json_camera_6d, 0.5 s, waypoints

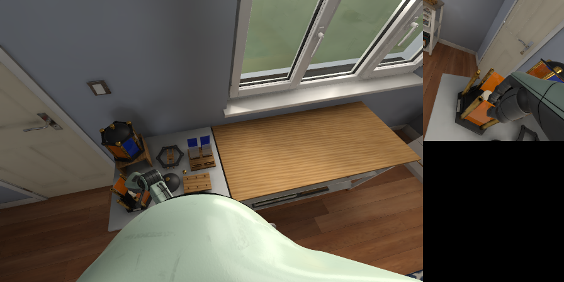R -375 261 903, -4 57 82, -92 -35 20, 0, tips 19 48 149, 32 65 151, 8 67 150, -13 52 67. Base. Camera 1787, 0 -57 -82
{"arm": {"position": [-0.375, 0.261, 0.903], "rotation": [-0.398, 0.743, -0.537, -0.916, -0.349, 0.197], "gripper": 0.000, "thumb": [0.019, 0.048, 0.149], "index": [0.032, 0.065, 0.151], "middle": [0.008, 0.067, 0.150], "ring": [-0.013, 0.052, 0.067]}, "base": [0.000, 0.000, 0.000]}

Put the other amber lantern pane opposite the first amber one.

{"arm": {"position": [-0.375, 0.265, 0.909], "rotation": [-0.398, 0.744, -0.536, -0.916, -0.349, 0.196], "gripper": 0.000, "thumb": [0.021, 0.057, 0.146], "index": [0.030, 0.060, 0.149], "middle": [0.008, 0.062, 0.148], "ring": [-0.013, 0.052, 0.067]}, "base": [0.000, 0.000, 0.000]}
